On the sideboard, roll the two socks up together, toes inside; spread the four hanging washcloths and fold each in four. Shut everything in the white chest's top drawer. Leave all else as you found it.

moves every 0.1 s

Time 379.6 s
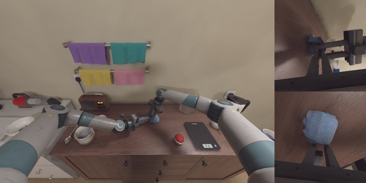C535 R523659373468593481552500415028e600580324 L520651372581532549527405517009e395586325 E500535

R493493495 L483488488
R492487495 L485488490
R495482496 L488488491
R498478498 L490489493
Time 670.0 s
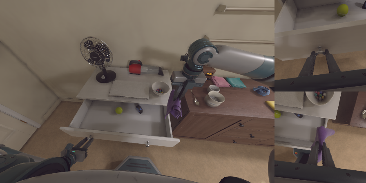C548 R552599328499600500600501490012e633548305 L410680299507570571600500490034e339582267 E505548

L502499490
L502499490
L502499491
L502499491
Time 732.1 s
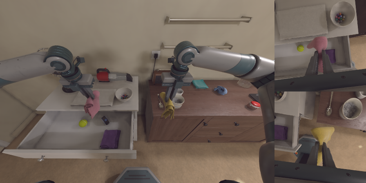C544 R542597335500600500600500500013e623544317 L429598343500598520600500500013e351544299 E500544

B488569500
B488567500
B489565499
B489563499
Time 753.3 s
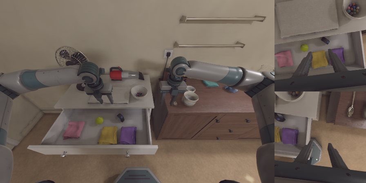C544 R544614341500600500600500499054e621555315 L448615347501598521600499498056e362553313 E500544

B511435500
B511434499
B511432499
B511431500
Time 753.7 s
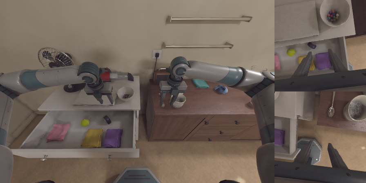C544 R544614341500600500600500499054e621555315 L448615347501598521600499498056e361553313 E500544

B512429500
B512428499
B512427499
B512427500
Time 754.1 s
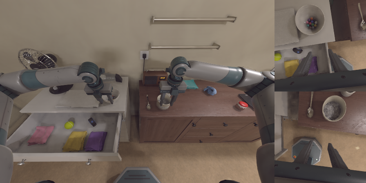C544 R544614341500600500600500499054e620555315 L448615347501598521600499498056e361553313 E500544

B512427500
L500499499 B512427499
B512427499
B512427500
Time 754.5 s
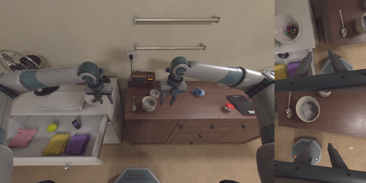C544 R544614341500600500600500499054e621555315 L448614347501598521600499498056e361553313 E500544

B512428500
B512429499
B512430499
B511431500
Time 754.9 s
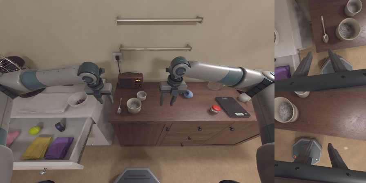C544 R544614341500600500600500499054e621555315 L448614347501598521600500498056e361553313 E500544

B511433500
B511435499
B510437499
B510439500
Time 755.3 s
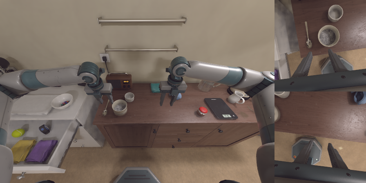C544 R544614341500600500600500499054e621555315 L448614347501598521600500498056e361553313 E500544

B510442500
B509445500
B508448499
B508451499
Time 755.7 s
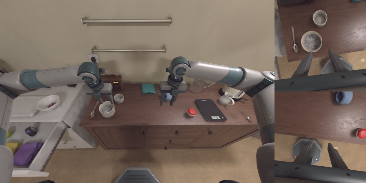C544 R544614341500600500600500499054e621555315 L448614347501598521600500498056e362553313 E500544

B508454500
B507457500
B507461500
B506465500
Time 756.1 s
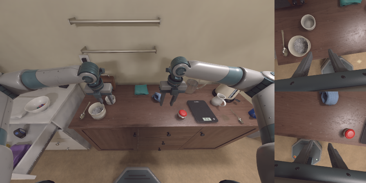C544 R544614341499600500600501499054e622555315 L448614347501598521600500498056e363553314 E500544

B505468500
B504472500
B504476500
B504480499
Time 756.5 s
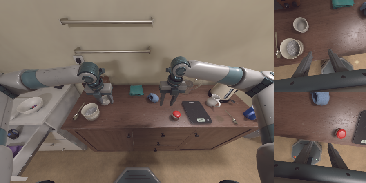C544 R544614341499600500600501499054e623555316 L448614347501598521600500498056e363553314 E500544

B503484500
B502489500
B501493500
hold
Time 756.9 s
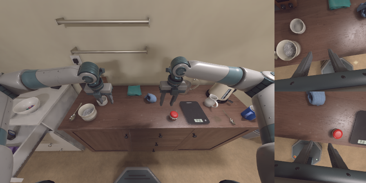C544 R544614341499600500600501499054e624555316 L448614347501598521600500498056e364553314 E500544

hold
hold
hold
hold
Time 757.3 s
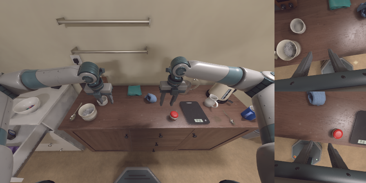C544 R544614341500600500600500499054e625555316 L448614347501598521600499498056e365553314 E500544

hold
hold
hold
R498502507500504500540
R496504516500508500540
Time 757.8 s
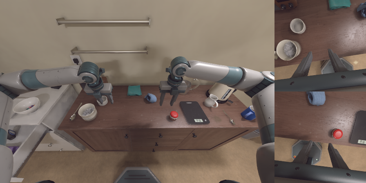C544 R544614342500600500600500497072e624555316 L448614347501598521600499498056e365553314 E500544

R494508527500513500540
R493510534500516500521
R492512538500519500500
R491512539501519500500
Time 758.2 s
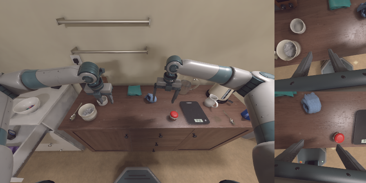C544 R541618353500600499598500479115e619557320 L448615347501598521600500498056e365553314 E500544

R491512540501520500500
R492511540501519500500
R492512539501519500500
R492512539501519499500
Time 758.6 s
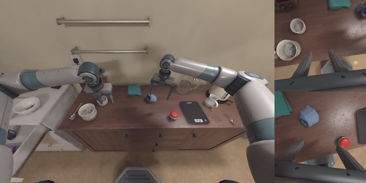C544 R538622368500600499590500456115e611560325 L448614347501598521600500498056e365553314 E500544

R492515537501519499500e473505514
R492517536501519500500e475505512
R492522534502518500500
R492526532502518500500
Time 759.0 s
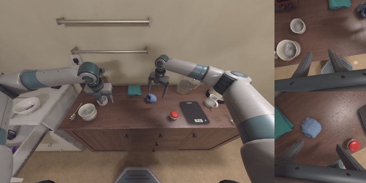C544 R535629381500600499577499436115e602562329 L448614347501598521600500498056e365553314 E500544

R492528531501519500500
R492528530501519500500
R493524526501515500500
R495517518502511500500
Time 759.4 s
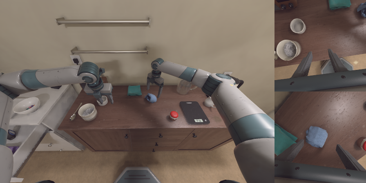C544 R532639392500600499560499420115e592568332 L448615347501598521600500498056e365553314 E500544

R498509510
R500503504501503500500
hold
hold
